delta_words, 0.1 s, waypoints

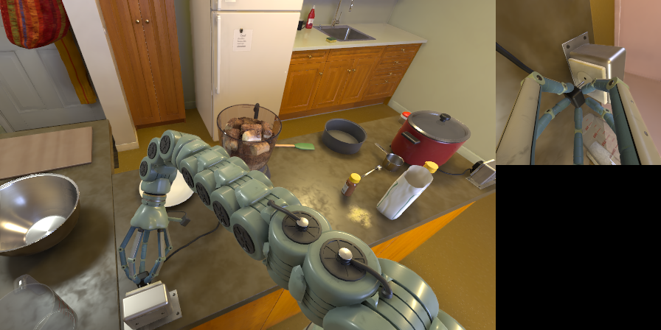R -217 687 248, -9 73 -68, -76 -49 -43, 32, tips 0 -23 191, 17 -6 191, 11 15 191, -14 20 192, -20 -6 191. Camera 755, 7 70 71, 100 -10 0

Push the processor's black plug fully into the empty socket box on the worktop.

R right 2 down 4 near 6 tipaway 0 close 14t500525490i467511483m479471484r522469483l535511484
